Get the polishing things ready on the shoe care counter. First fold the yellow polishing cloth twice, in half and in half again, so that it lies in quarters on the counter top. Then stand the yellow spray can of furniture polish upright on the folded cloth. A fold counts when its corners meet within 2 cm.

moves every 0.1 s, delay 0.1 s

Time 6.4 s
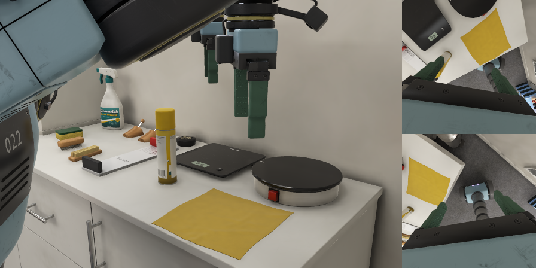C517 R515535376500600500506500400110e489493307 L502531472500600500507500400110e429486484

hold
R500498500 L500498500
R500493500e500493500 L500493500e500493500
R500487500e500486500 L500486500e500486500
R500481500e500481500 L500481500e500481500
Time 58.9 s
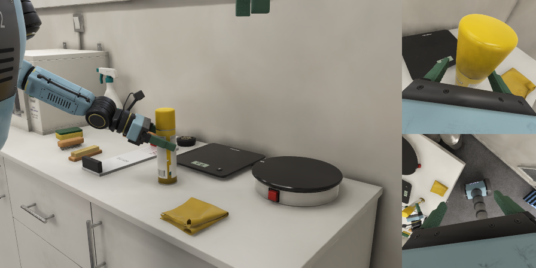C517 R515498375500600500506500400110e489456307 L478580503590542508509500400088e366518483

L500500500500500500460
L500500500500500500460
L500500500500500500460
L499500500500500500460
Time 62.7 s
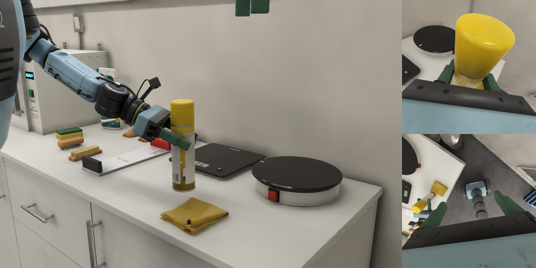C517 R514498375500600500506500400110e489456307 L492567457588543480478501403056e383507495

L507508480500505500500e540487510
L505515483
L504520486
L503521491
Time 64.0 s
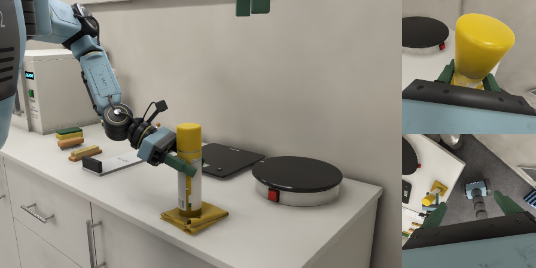C517 R515498376500600500506500400110e489456307 L496578447587542475473500404056e415501500

L499505500e501504499
L499499500e500499501
Le501498500
hold
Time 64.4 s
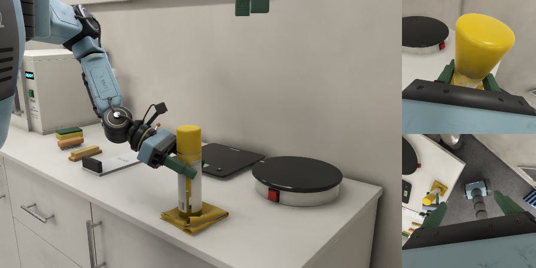C517 R514498375500600500506500400110e489456307 L496579447587542476473501404056e416501500

hold
hold
hold
L500501500500501500524
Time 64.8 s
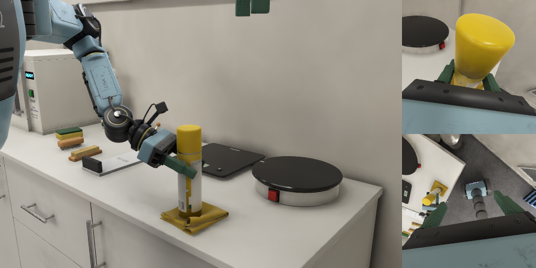C517 R514498375500600500506500400110e489456307 L496579447587542475473501404056e416501500

hold
hold
hold
L498499501499500500513
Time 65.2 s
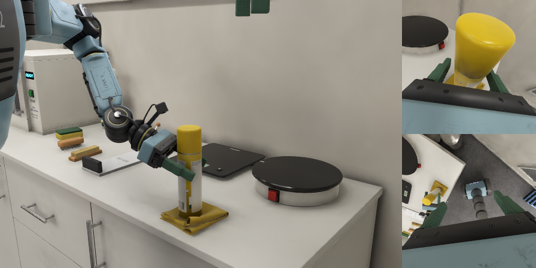C517 R514498375500600500506500400110e489456307 L496579447587542475472501404080e416501500

L491497503
L482495505500499500507
L471492508e458496501
L463489511500500500506e451488498
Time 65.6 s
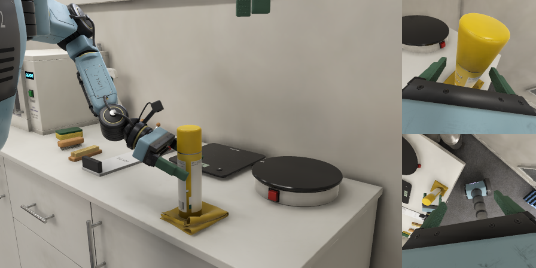C517 R515498376500600500506500400110e489456307 L492578448587542475472500404100e410501501

L460489513e455480495
Re500498499 L462489512500500500504e465476494
L470491509e478478494
L479495506e488484496
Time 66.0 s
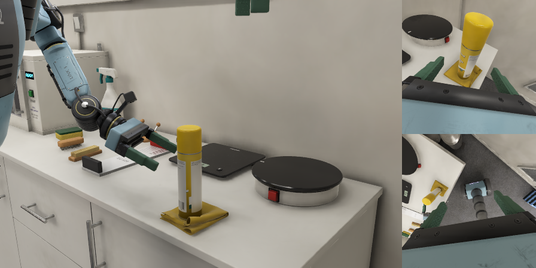C517 R514498375500600500506500400110e489455306 L475573453587542475473500404110e391493498

L490496503e496491498
hold
hold
L500501500
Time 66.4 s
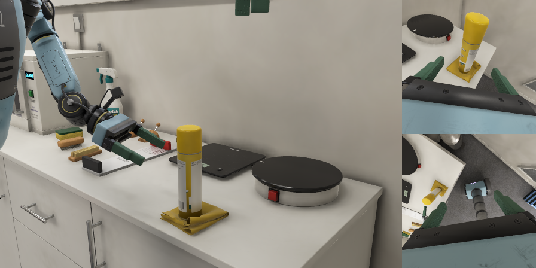C517 R514498376500600500506500400110e489456307 L470571455587542475473500404110e388488497

hold
hold
hold
hold
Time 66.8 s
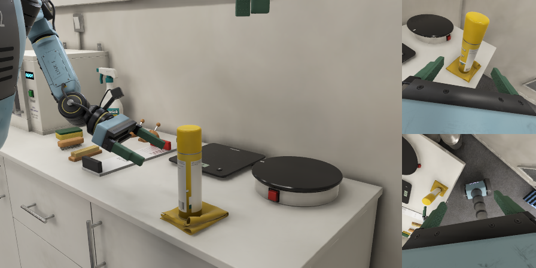C517 R514498375500600500506500400110e489456307 L470572455587542475473500404110e388488497

hold
hold
hold
hold
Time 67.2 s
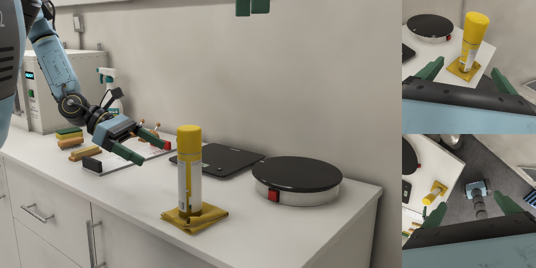C517 R515498375500600500506500400110e489456307 L470572455587542475473500404110e388488497

done
